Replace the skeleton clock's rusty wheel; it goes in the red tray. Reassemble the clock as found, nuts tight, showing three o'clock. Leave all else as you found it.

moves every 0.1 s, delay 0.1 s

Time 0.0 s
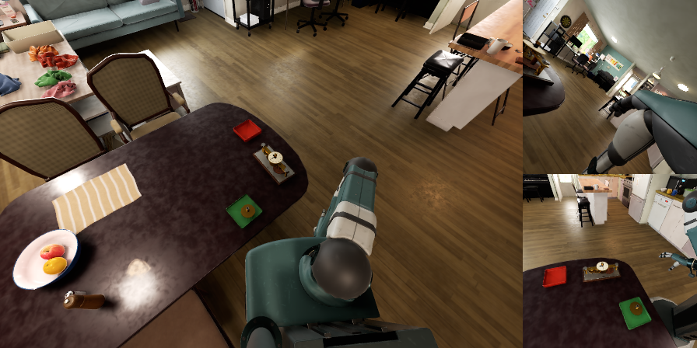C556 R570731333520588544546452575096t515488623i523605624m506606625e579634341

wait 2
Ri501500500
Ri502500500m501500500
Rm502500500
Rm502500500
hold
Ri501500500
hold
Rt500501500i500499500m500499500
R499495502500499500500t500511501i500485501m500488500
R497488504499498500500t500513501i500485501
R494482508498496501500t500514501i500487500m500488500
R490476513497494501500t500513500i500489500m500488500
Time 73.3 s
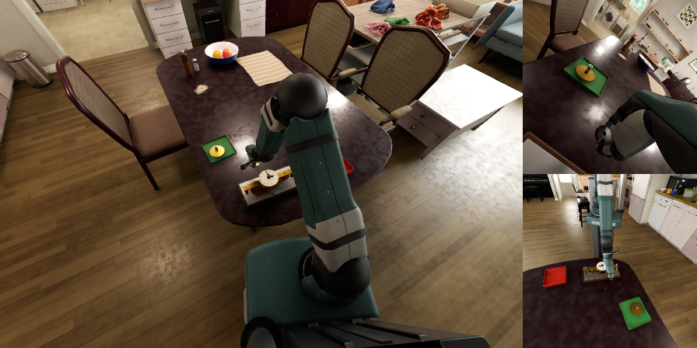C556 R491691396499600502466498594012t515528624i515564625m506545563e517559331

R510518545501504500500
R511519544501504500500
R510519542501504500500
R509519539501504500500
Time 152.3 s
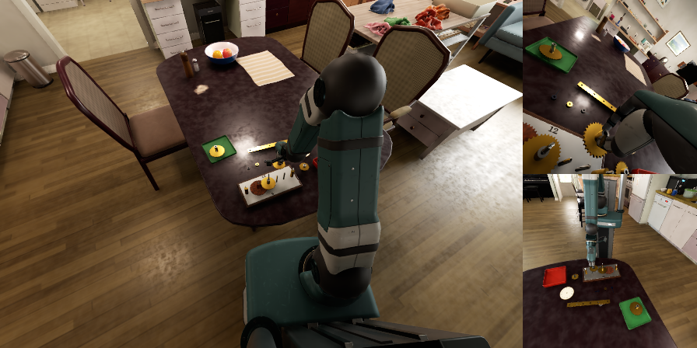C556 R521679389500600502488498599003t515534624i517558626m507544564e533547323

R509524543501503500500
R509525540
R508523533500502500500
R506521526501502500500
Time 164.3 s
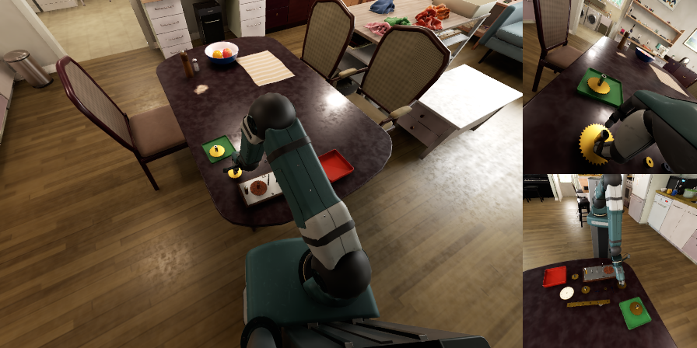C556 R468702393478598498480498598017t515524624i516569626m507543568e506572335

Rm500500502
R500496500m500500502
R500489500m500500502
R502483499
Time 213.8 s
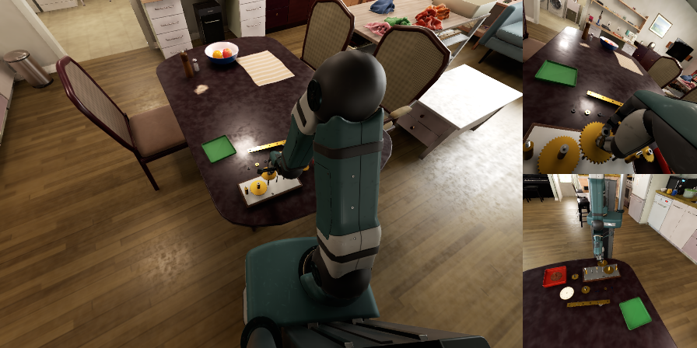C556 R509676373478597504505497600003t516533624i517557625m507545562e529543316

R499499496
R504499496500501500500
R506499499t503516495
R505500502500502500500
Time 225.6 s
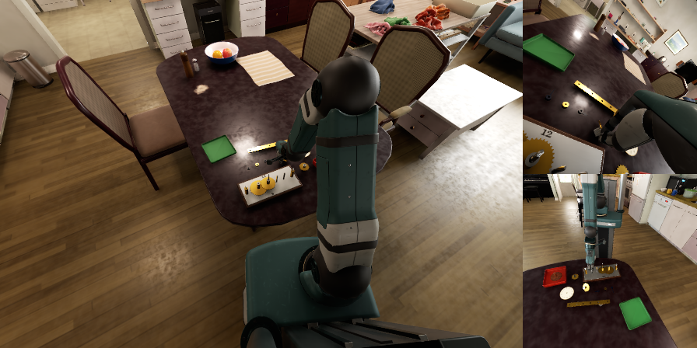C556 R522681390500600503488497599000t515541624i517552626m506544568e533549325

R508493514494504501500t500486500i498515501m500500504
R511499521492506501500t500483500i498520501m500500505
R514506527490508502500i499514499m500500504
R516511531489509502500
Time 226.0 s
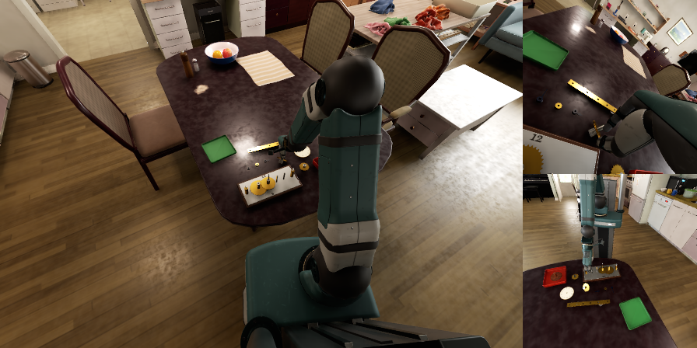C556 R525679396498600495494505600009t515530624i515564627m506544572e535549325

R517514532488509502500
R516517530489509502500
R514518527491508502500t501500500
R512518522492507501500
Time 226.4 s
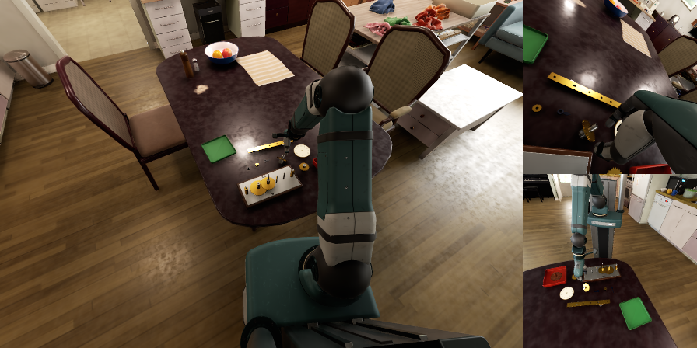C556 R531685408493597478507522597019t515523624i515570625m506544574e538559335

R509517516494505501500
R506515510
R503508504499501500500t500501500
R501502501
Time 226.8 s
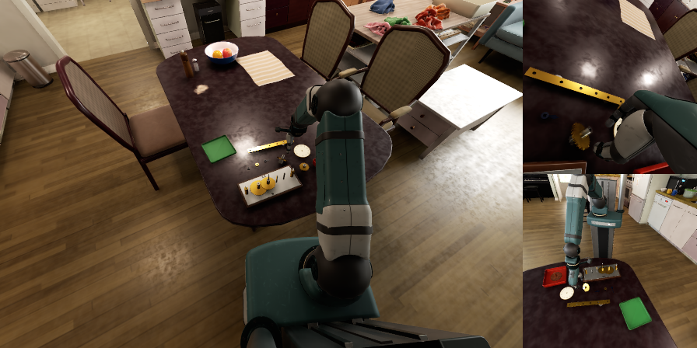C556 R535692415490595470514531594019t515523624i515571625m506544574e540569342

hold
hold
Rt500499501i500502501m500500501
Rt499491501i501511502m499501511
Rt499479502i503523502m498513534
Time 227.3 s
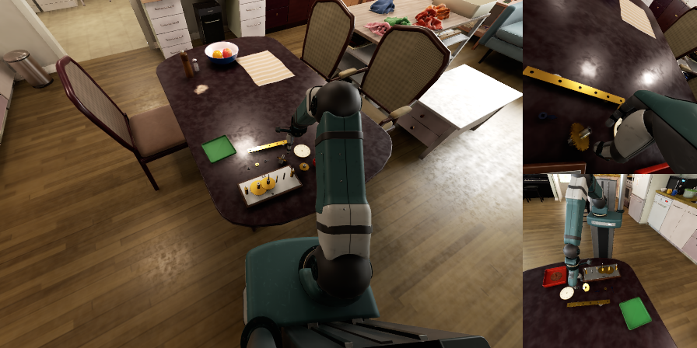C556 R535692415489595470514531594020t515523625i515572626m506543575e540570343

Rt500470499i507530498m499543547
Rt501473497i506523496m499557537
Ri505513497m502544516
Rt500492498m502526502
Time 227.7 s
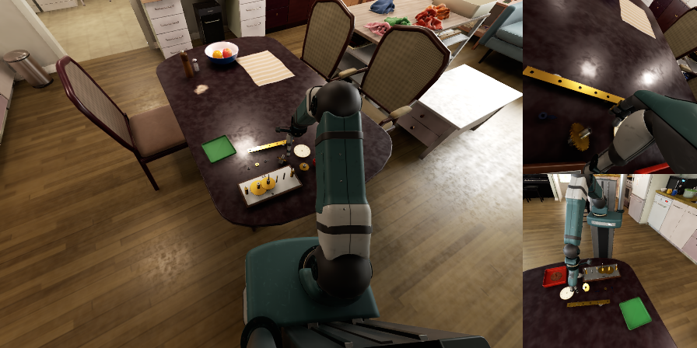C556 R535692415489595470514531594088t515493624i522602626m504590626e540570342

hold
Ri501500500
hold
Rm500501500
Rt500511502i500490502m500493500
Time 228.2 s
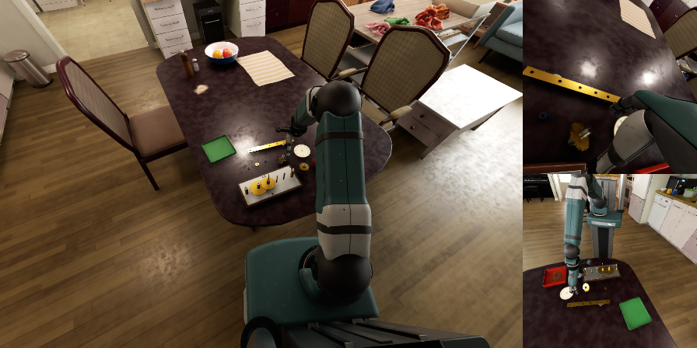C556 R535692415489595470514531594096t515488623i524606624m506606626e540570342

Ri500484501m500489499
Rt500514501m500489500
Rt500510500i500490500m500488500
Rt500509499i500489500m500488500
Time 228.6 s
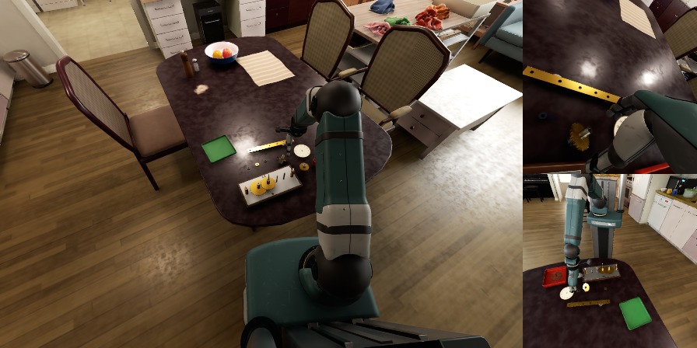C556 R535692415489595470514531594076t515501625i524590625m506595625e540570342

Rt500509500i500488500m500488500
Rt500511500i500489500m500488500
Rt500511500i500488500m500488500
Rt500509500i500489500m500488500
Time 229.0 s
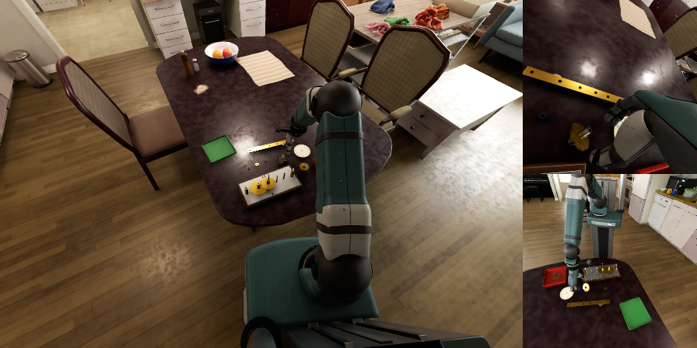C556 R535692415489595470514531594050t515513625i524576626m506579625e540570342

Rt500509500i500494500m500490500
Rt500509500i500496500m500495500
Rt500504500m500497500
Rt500500499m500499500
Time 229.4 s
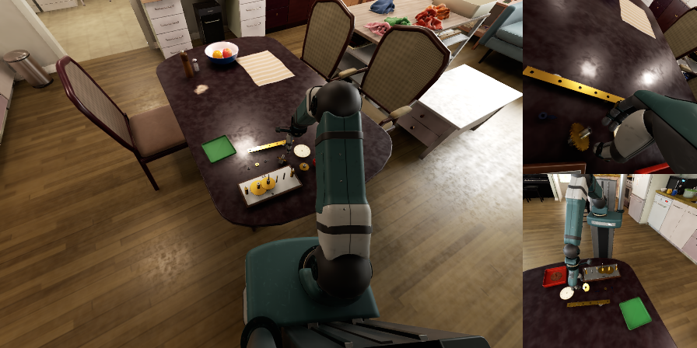C556 R535692415489595470514531594029t515524625i524568626m506568625e540570342

Rt500504499i500497499m500496499
R500499500499500500500t500502500i500500499m500499500
R500496501496502501500i500501500
R500494503492504501500
R500494504490505501500
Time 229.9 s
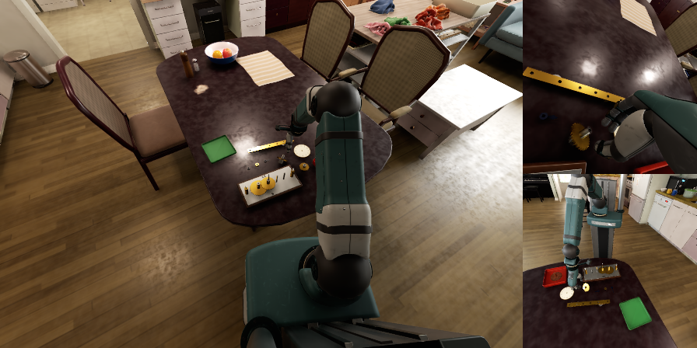C556 R535691416488593466516535592025t515526624i524567625m506566625e540570343

R499494504489505501500
R499495503489505501500
R499497503490506501500
R500499503490506500500
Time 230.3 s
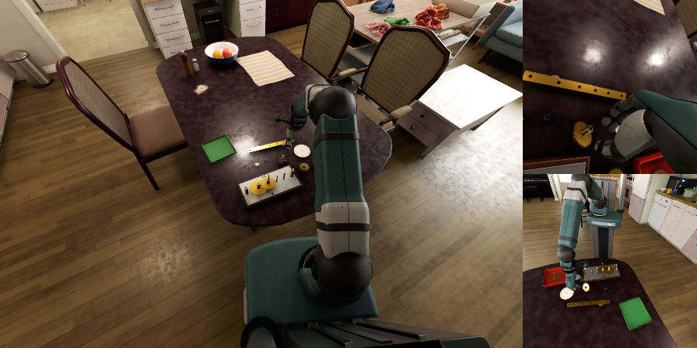C556 R534689417484587453522550584026t515526624i524567625m506566625e540575345

R500500503490505500500
R499502503490505500500
R499505503490505500500
R499507503490505500500
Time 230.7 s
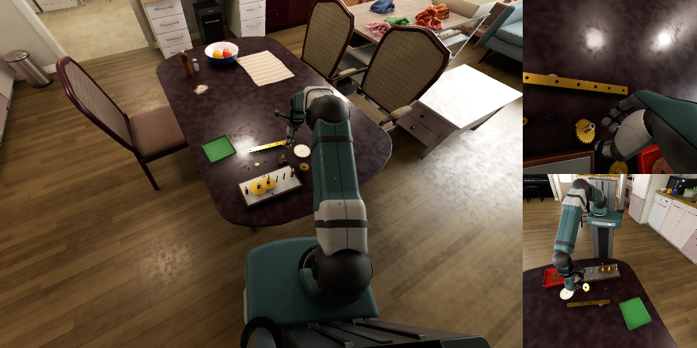C556 R534689417479579442528562574026t515526624i524567625m506566625e540583349

R500508503490505499500
R500510503490505499500
R499512503491505499500
R499513502494503499500
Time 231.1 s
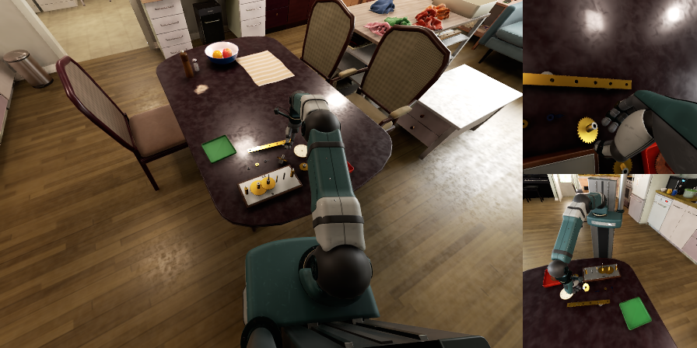C556 R534692418474570433534572561026t515526624i524567625m506566625e540597353

R500514500
R501514499
R500513500
R500509500
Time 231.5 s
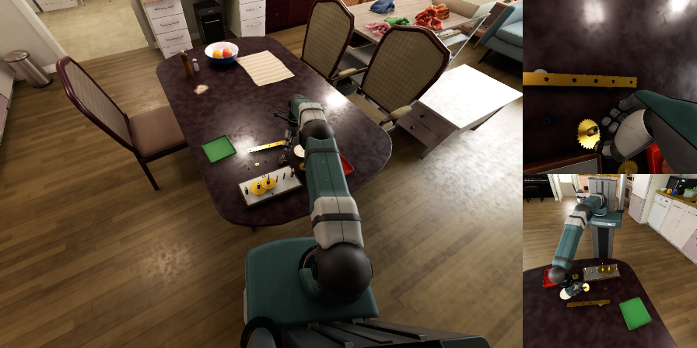C556 R534698419473567431535574558026t515526624i524567625m506566625e540607354

hold
hold
R500500500
R497505500
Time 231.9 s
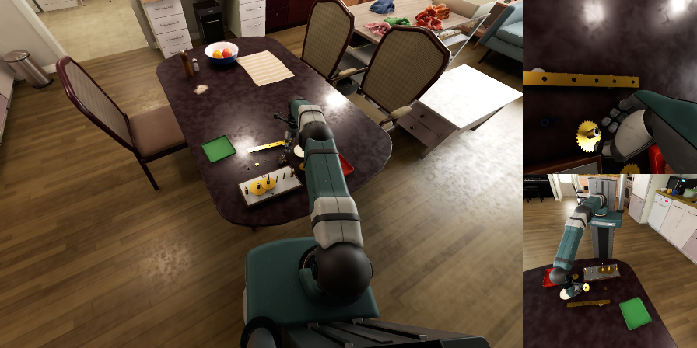C556 R534700418473567431535574558026t515526624i524567625m506566625e540609354

R494510498499500500500
R493510495499499500500
R495508494
R497506494
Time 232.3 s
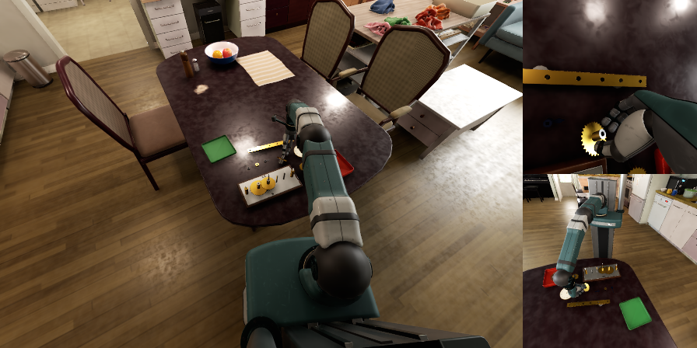C556 R531703417474566430535574558026t515526624i524567625m506566625e539611354

R497506494
R498503496
hold
R500500500
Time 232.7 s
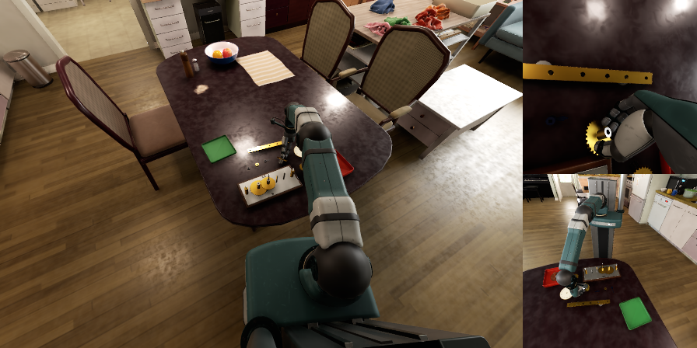C556 R530705415474567430535574558026t515526624i524567625m506566625e538609354

hold
Rt500505500i500495500m500495500
hold
Rt500505500i500494500m500495500
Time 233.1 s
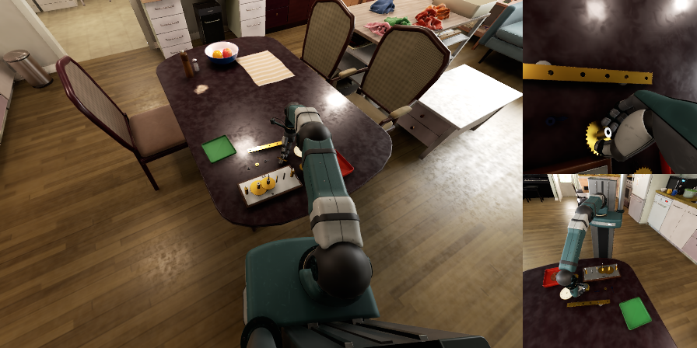C556 R530705415474567430535574558021t515528625i524565626m506564625e538609354

Rt500505500i500494500m500495500
Rt500505500i500494500m500495500
Rt500505500i500494500m500495500
Rt500503500i500499500m500494500
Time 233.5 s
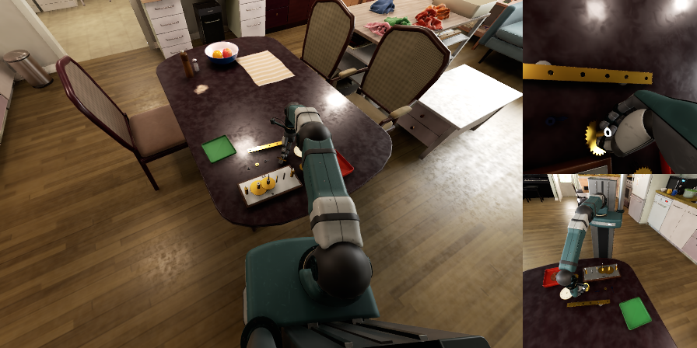C556 R530705415474567430535574558010t515534625i524558626m506558626e538609354

Rt500506498i499497498m500497498
Rt501513495i498494497m500495496
Rt501516494i498492497m500495496
Rt501511496i499494498m500495498
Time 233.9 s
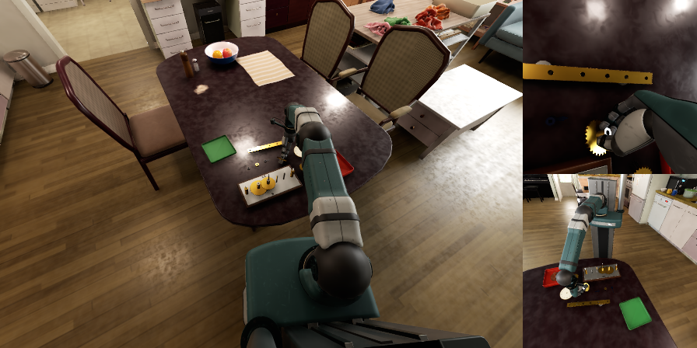C556 R530705415474567430535574558007t515536624i524557625m506557625e538609354

hold
Ri499493498m499494498
Rt501511496m499494497
Rt501512496
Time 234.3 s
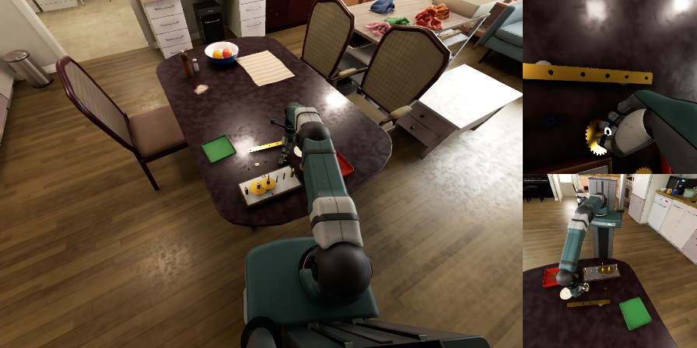C556 R530705415474567430535574558007t515536624i524557625m506557625e538609354

R500499500
R500498500
R500496500t501513496i498493497
R500494500
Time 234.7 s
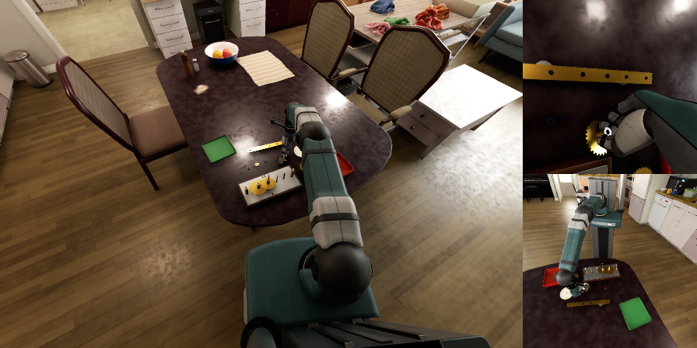C556 R530705415474567430535574558006t515536624i524557626m506557625e538609354

R501493500m500494497
R501493500
R500495500t502515495i498492497
Rm500493497
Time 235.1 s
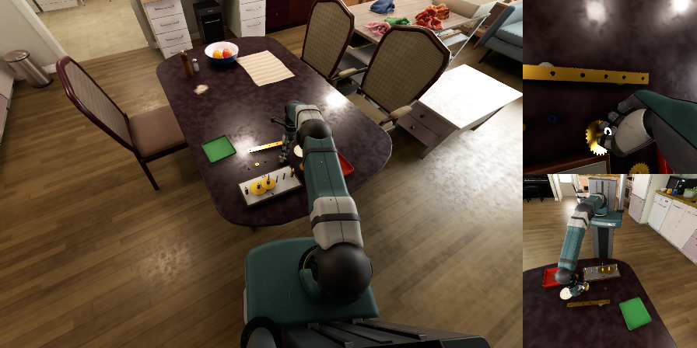C556 R530702415474567430535574558006t515536624i524557625m506557625e538607354

hold
hold
R500493497501498500500
R499487494503496501500
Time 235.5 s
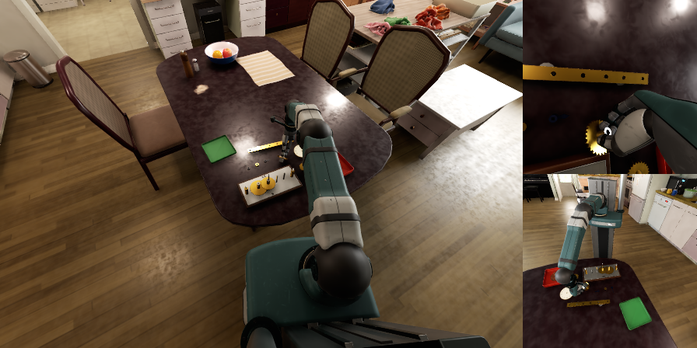C556 R530702415474567430535574558006t516536624i524557625m506557625e538606354

R497483491506495501500
R496483488508494501500
R495483485510492501500
R495483482511490501500
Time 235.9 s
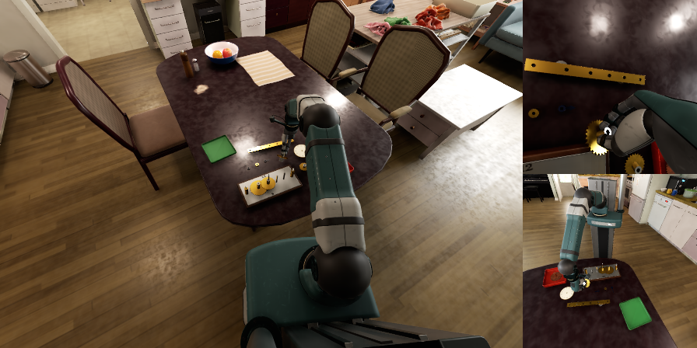C556 R529695411479573435528568567006t516536624i524557625m506557625e538591351

R495483480512489501500
R494484480512489501500
R494485479512489500500
R494486479512489500500
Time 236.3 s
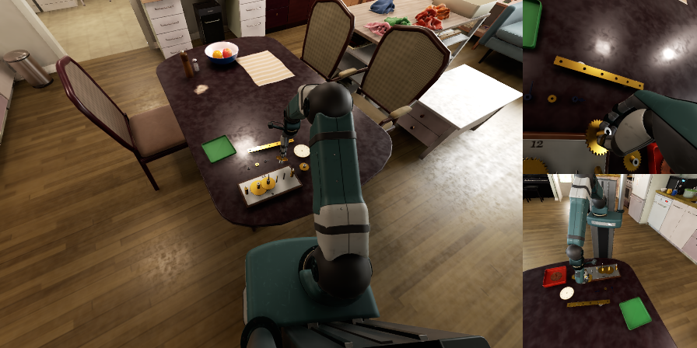C556 R527689403488584447515555582006t516536624i524557625m506557625e536571343

R494487479512489500500
R494488479512489499500
R494488479512489499500
R494489479512489499500
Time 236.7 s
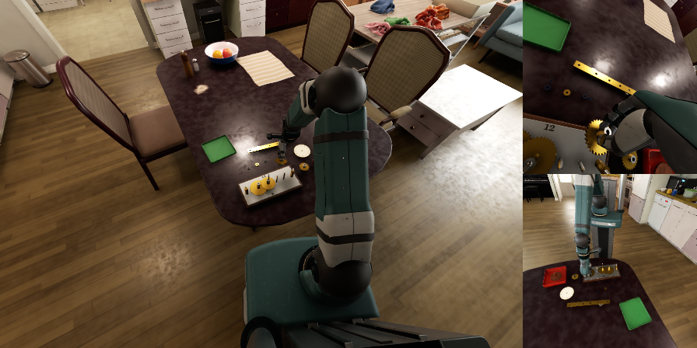C556 R525684395496593462501538593006t516536624i524557625m506557625e535557333

R494490479512489499500
R494491479512489498500
R494492479513489498500
R494493479513490498500
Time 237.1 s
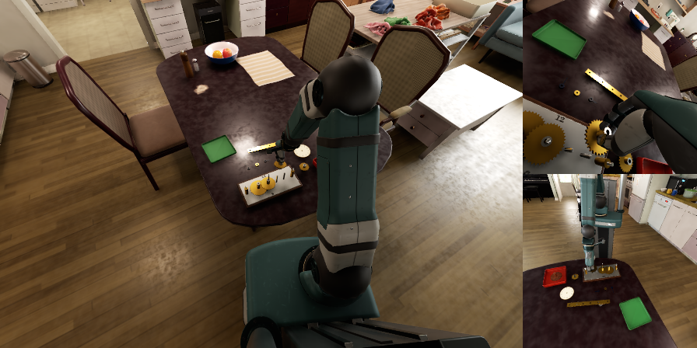C556 R522680387504598480486520597006t516536624i524557625m506557625e534549324

R494495481511490498500
R495497483510491498500
R496500485509493498500
R496502487508494499500
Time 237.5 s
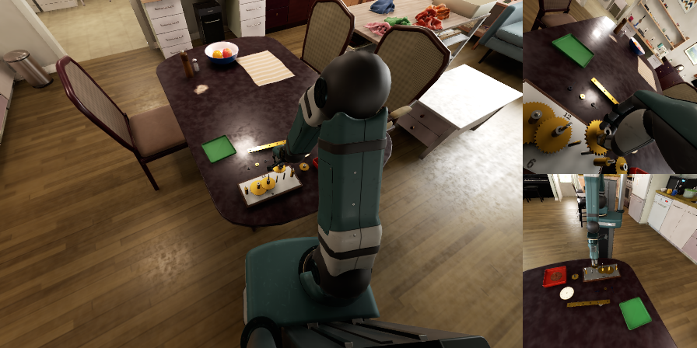C556 R520678379509600499473504596006t516536624i524557625m506557625e532544318

R497505491505495499500
R498508494503497499500
R499506497
R499501499501499500500
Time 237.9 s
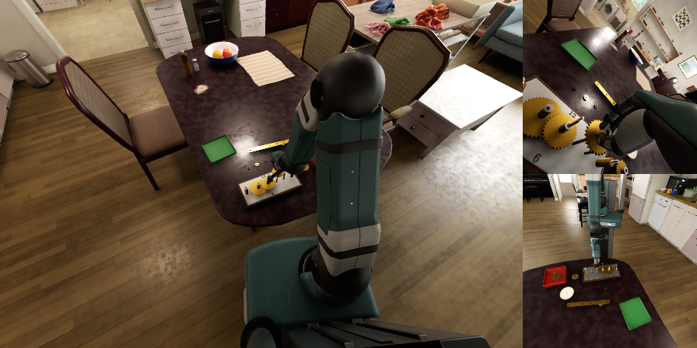C556 R519681376511599506467498595006t516536624i524557625m506557625e531545319

hold
hold
R500503500500499500500
R500506500500499499500
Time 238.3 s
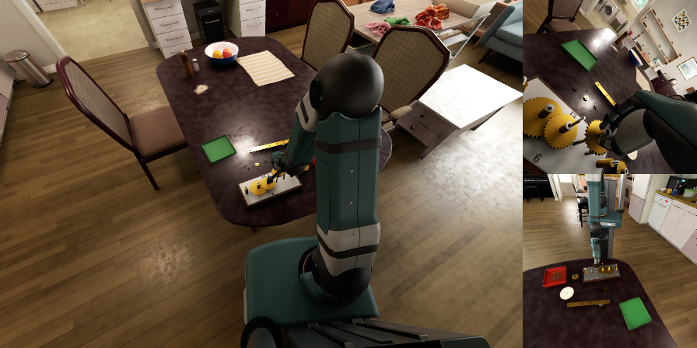C556 R519681376511599507467497594006t516536624i524557625m506557625e531545320

R500506500500499499500
R500504501
R500503500
R500503500
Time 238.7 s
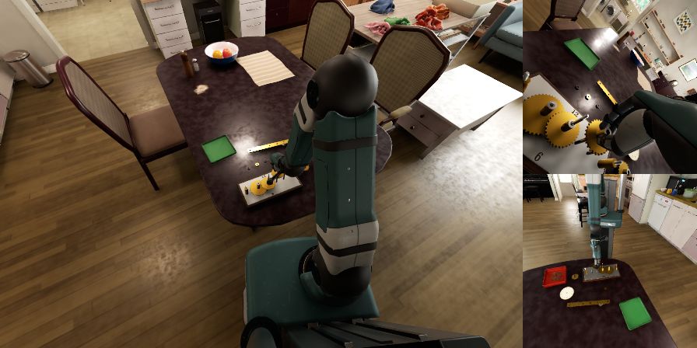C556 R519683376512599507466497594006t516536624i524557625m506557625e531547322

R500502500
Rt500515495
hold
hold
